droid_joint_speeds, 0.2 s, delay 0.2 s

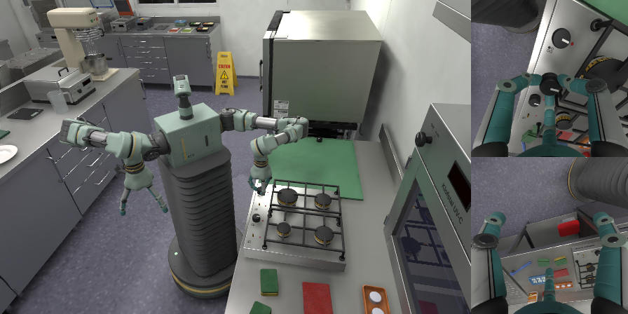R joints -22 134 39 96 -87 114 83, 417 -347 352, 0 0 -100, 0 100 0, 142, tips 0 -82 147, 71 41 147, -71 41 147. L joints 95 36 -82 117 -123 121 136, 426 141 151, -1 0 -100, -12 99 0, 27, tips 0 22 145, 19 -11 145, -19 -10 145. Torso joints 393. Base. Camera 1221 -453 1080, -69 41 -60, 54 84 -5

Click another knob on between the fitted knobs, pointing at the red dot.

[0.00, 0.00, 0.00, 0.00, 0.00, 0.00, 0.00, 0.00, 0.000, 0.000, 0.000, 0.000, 0.000, 0.000, 0.000, 0.000, 0.000, -0.04, -0.02, -0.02, -0.02, -0.03, -0.03, 0.02, 0.91, 0.000, 0.000, 0.000, 0.000, 0.000, 0.000, 0.000, 0.000, 0.000, 0.000, 0.000, 0.000, 0.00]
